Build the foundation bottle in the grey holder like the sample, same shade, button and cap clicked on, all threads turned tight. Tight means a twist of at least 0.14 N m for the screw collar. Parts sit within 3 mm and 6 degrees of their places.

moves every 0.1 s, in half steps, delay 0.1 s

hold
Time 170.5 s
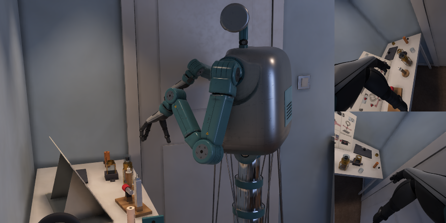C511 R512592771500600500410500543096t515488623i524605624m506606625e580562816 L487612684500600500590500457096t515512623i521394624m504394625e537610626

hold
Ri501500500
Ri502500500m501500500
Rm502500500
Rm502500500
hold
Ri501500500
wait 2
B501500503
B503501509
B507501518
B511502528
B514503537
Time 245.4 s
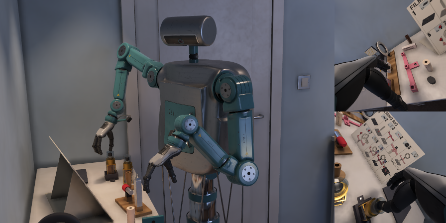C511 R423638734501600501428502430046t515516624i524577625m506576625e453525781 L492624585500600500581500558096t515512623i521394624m504394625e565623606

R500486500t500502500
R502478499t500501500
R511484509t500499500
R522494522e525490511
R526500527e525492511
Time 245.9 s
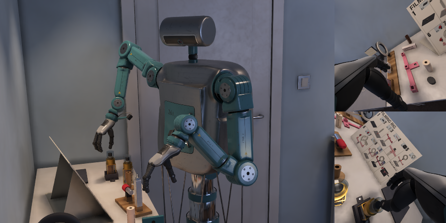C511 R424634735500600500428500430043t515518624i524577625m506576625e456523782 L492624585500600500581500558096t515512623i521394624m504394625e565624606

R523502524
R513516514
R506532504
R500538500
R500534500
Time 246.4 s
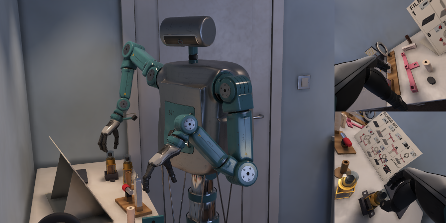C511 R429638740500600500428499430044t515517624i524577625m506576625e459525784 L492624585500600500581500558096t515512623i521394624m504394625e565624606

R501520502
hold
hold
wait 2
R500500500500502500500t500505500i500495500m501496500
R500500500500504500500
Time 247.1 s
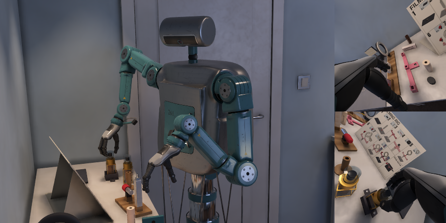C511 R429642740500600500428500430044t515517624i524577625m506576625e457529784 L492624585500600500581500558096t515512623i521394624m504394625e565624606

Ri500495500m500496500
Rt500503500i500495500m500496500
Rt500503500i500495500m500496500
Rt500503500i500495500m500496500
Rt500499500i500499500m500501500
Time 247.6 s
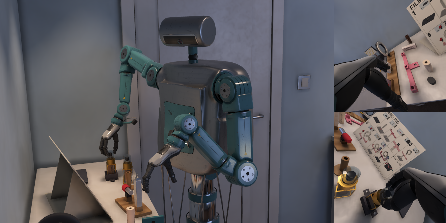C511 R429642740500600500427500432032t515523624i524569625m507570625e456529784 L492624585500600500581500558096t515512623i521394624m504394625e565624606

R500500500t500505499i499498499m500498499
R500496500500498500500t501511498i499495499m500496499
R500490500500496500500t501513497i499494498m500494498
hold
Rt501512497i499492498m499493498
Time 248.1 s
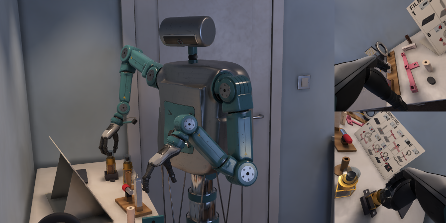C511 R429641740500600500428500430029t515525624i524568625m507569625e457528784 L492624585500600500581500558096t515512623i521394624m504394625e565624606

hold
Rt501513497
hold
Rt501514497
hold
Rt501515496
hold
R500502500t500507498i500496499m500497499
R500506500t500499500i500499500m500499500
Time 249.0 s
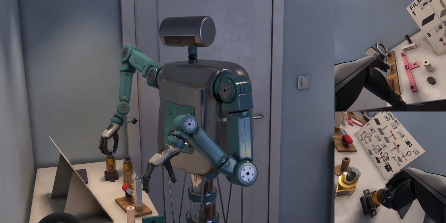C511 R429641740500600500428500430029t515524624i524568625m506569625e457528784 L492624585500600500581500558096t515512623i521394624m504394625e565624606

R500494500t500499500i500501500m500501500
R500466500t500499500i500502500m500502500
R500432500t500499500i500503500m500503500
R500406500t500498500i500503500m500503500
R500400500t500492500i500509500m500508500
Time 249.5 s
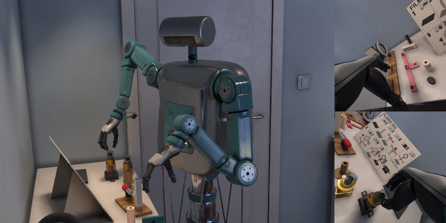C511 R429629740500600500428500430035t515522624i524571625m506572625e465518784 L492624585500600500581500558096t515512623i521394624m504394625e565624606

R500410500t500487500i500514500m500513500
R502438499t500483500i500517500m500517500
R500472500t500484500i500515500m500516500
Ri500510500
hold
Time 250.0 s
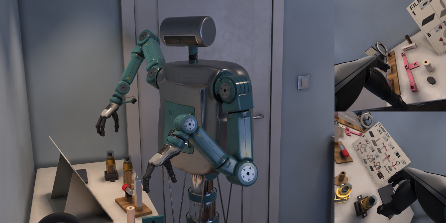C511 R429616740500600500428500430077t515501624i524593625m506593625e479511784 L492624585500600500581500558096t515512623i521394624m504394625e565624606

hold
hold
hold
R500500500
hold
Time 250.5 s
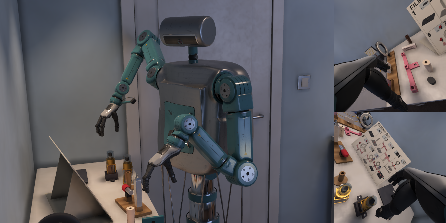C511 R429616740500600500428500430080t515499624i524594626m506594625e479511784 L492624585500600500581500558096t515512623i521394624m504394625e565624606

hold
hold
hold
hold
hold
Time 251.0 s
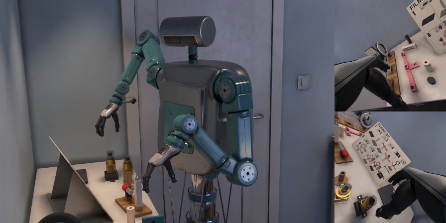C511 R429616740500600500428500430080t515499624i524594626m506594625e479511784 L492624585500600500581500558096t515512623i521394624m504394625e565624606

done
